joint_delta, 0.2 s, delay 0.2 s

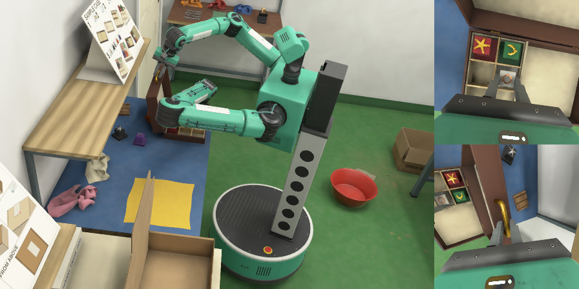R joints 115 5 -98 76 -81 78 -37, 653 97 1031, 33 11 -94, 89 29 35, 16. L joints 100 33 -103 130 74 -87 115, 470 112 834, 33 11 -94, 30 -95 0, 33. Torso joints 484. Base. Camera -142 1690 2007, 22 -76 -61, -92 -36 13

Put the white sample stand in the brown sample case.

L500501500501500500500515 B500500500
